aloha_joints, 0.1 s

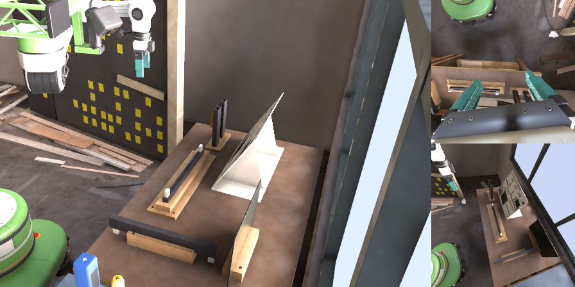R joints -105 107 76 109 -110 -97 -8, 593 279 352, 0 0 -100, 0 100 0, 94. Torso joints 349. Base. Camera 980 -1273 970, -4 86 -51, 99 8 6
[-1.832, 1.860, 1.334, 1.907, -1.924, -1.689, -0.131, 1.00, 0.349, 0.000, 0.000, 0.000]

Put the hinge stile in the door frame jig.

[-1.833, 1.859, 1.334, 1.906, -1.924, -1.689, -0.130, 1.00, 0.349, 0.037, 0.006, 0.000]
